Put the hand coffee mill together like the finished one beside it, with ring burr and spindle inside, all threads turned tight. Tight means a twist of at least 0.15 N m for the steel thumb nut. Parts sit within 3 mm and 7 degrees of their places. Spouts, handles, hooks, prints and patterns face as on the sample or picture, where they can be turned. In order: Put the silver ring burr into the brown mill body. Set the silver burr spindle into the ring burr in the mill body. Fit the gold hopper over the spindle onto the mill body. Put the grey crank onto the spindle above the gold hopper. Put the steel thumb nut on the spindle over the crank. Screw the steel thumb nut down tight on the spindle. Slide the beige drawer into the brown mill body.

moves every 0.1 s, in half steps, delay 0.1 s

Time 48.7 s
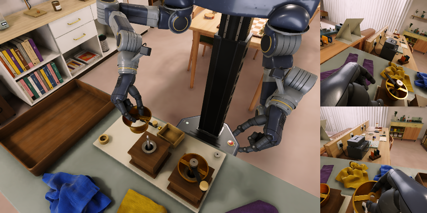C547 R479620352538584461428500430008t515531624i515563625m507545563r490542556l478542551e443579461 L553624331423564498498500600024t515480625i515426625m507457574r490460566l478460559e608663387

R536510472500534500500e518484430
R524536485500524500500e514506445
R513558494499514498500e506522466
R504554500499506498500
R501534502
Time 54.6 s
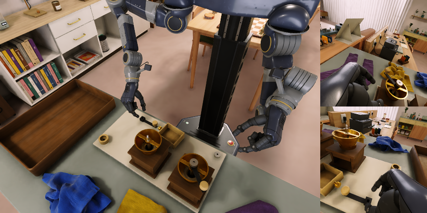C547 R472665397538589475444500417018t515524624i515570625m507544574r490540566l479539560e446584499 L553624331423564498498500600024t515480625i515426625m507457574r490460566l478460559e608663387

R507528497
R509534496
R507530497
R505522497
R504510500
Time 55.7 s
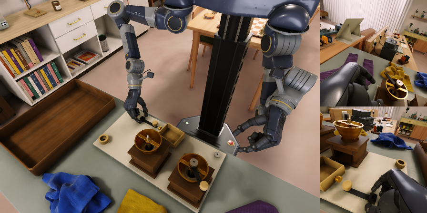C547 R473673396538589475445500417018t515524624i515570625m507544574r490540566l479539560e447599501 L553624331423564498498500600024t515480625i515426625m507457574r490460566l478460559e608663387

Re517552523
Re520554524
Re524562524
Re530568521
Re534570517
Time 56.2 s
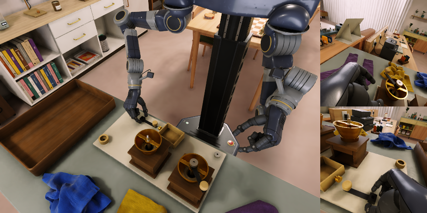C547 R473673396538589475445500417018t515524624i515570625m507544574r490540566l479539560e453615508 L553624331423564498498500600024t515480625i515426625m507457574r490460566l478460559e608663387

Re537570514
R500500500t500504500i500495500e530554508
R500502500
Ri500495500
Rt500503500i500495500
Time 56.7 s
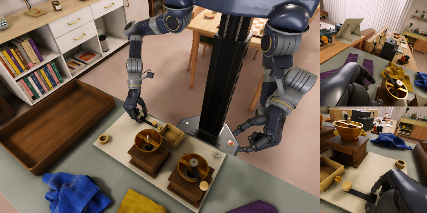C547 R473673396538589475445500417013t515527624i515567625m507544574r490540566l479539560e459625510 L553624331423564498498500600024t515480625i515426625m507457574r490460566l478460559e608663387

Rt500503500i500495500
Ri501495500
Rt500503500i501495500
Rt500504499i501495498
Rt501511497i502489496m500500497r500500498l500500498
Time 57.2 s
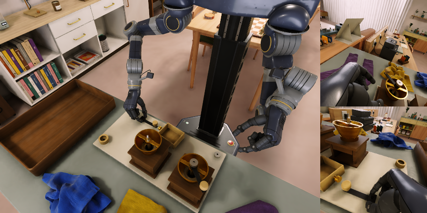C547 R473673396538589475445500417008t515530624i516561626m507544574r490540566l479539560e459625510 L553624331423564498498500600024t515480625i515426625m507457574r490460566l478460559e608663387

R501500502t502519494i503482493r500500497l500500497
R501492502m500500497r500500497l501500497
R501480502t501519494i502482493m500500497r500500497l501500497
R502460499t502519494m500500497r500500497
R503436497499502498500m500500497r500500497l500500498
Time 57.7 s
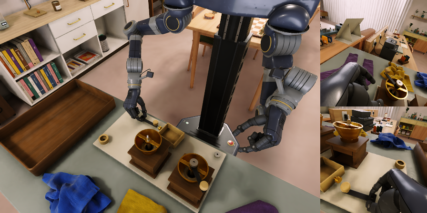C547 R473671396538589475445500417006t515531624i516559625m507544570r490540562l479539556e458623510 L553624331423564498498500600024t515480625i515426625m507457574r490460566l478460559e608663387

R507418486499504498500m500500497r500500497l500500498
R509410472500506500500e461464459
R511410457500506500500m500500497r500501498l500501498e453460438
R516416444500506500500e453462418
R518424434500506500500m500500497r499501498l500501498e458464405
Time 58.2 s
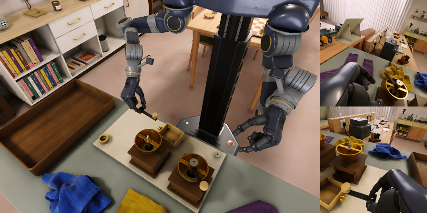C547 R475648389537589473441500419006t515531624i516559625m507544565r491540558l479540553e448614496 L553624331423564498498500600024t515480625i515426625m507457574r490460566l478460559e608663387

R519430427500506500500e465458395
R519438423500506500500e474460393
R521446417498506501500m500501499r500502499l500501499e485462392
R524454414498508501500e494464392
R523462412499508498500e503466397
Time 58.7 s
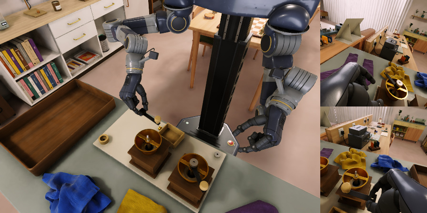C547 R479631367535589471437500423006t515531624i516559625m507545563r490542556l478541551e442603467 L553624331424564498498500600024t515480625i515426625m507457574r490460566l478460559e608663387

R522476415499506498500
R519496423498506501500
R515512447
R508522474
R502516495
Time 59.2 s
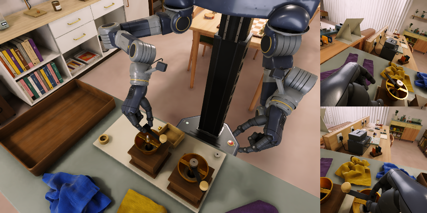C547 R484630347534589470433500426006t515531624i516559625m507545562r490542556l478542551e445601449 L553624331423564498498500600024t515480625i515426625m507457574r490460566l478460559e608663386

R499506503
hold
hold
hold
hold
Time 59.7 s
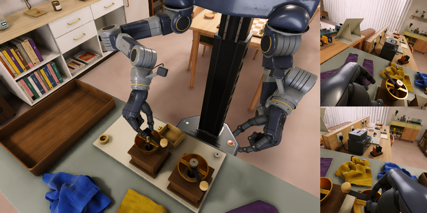C547 R484631347534589469433500426006t515531624i516559625m507545562r490542556l478542551e445601449 L553624331423564498498500600024t515480625i515426625m507457574r490460566l478460559e608663386

hold
hold
R499498503
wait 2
Rt504519493
R501500502499502498500
R501502502496502495500
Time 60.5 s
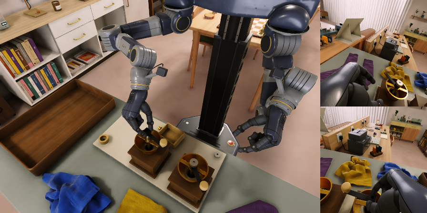C547 R484631347534589469433500426006t515531624i516559625m507545562r490542556l478542551e445602450 L553624331423564498498500600024t515480625i515426625m507457574r490460566l478460559e608663386

R501502502495500494500
R501502502495500494500
R501502502495500494500e500512509
R501504502494502492500e499510512
R501506502495502494500
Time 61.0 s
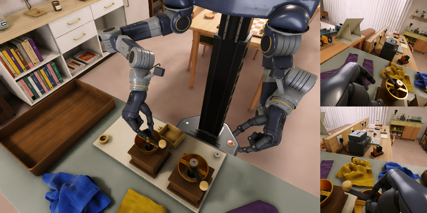C547 R484632347539585465432501427006t517532624i516560625m507545562r490542556l478542551e445605453 L553624331423564498498500600024t515480625i515426625m507457574r490460566l478460559e608663387

R501512502497500497500t501519494
R500520500
R501526502
R501526502
R501522502
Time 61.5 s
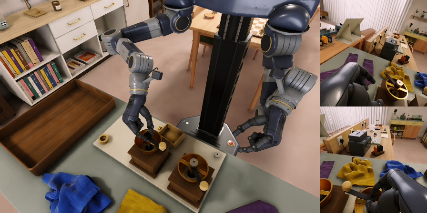C547 R484638346541584463432501427006t516531624i516560625m507545562r490542556l478542551e445610454 L553624331423564498498500600024t515480625i515426625m507457574r490460566l478460559e608663387

R501512502
hold
hold
R501498502500504500500
R501498502499510498500
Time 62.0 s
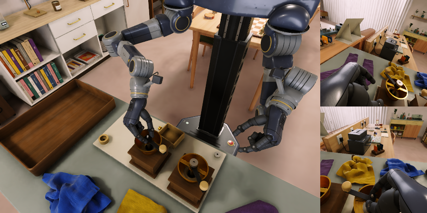C547 R484640346540584463432501427006t516531624i516560625m507545562r490542556l478542551e445611454 L553624331423564498498500600024t515480625i515426625m507457574r490460566l478460559e608663387

R502498504499516498500
R502496504500522500500e503496483
R504496505500528500500
R504496505500532500500
R503498503500534500500
